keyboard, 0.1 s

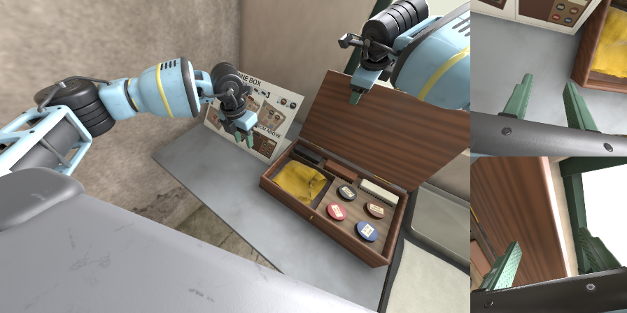R 373 265 484, 38 82 42, 54 -57 61, 75. L 29 404 404, 24 97 5, 73 -15 -67, 40. Base. Head 20 50. Camera 562, 0 77 64, 100 0 0

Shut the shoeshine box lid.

R> a4 f2 s5 i1 l1 x8
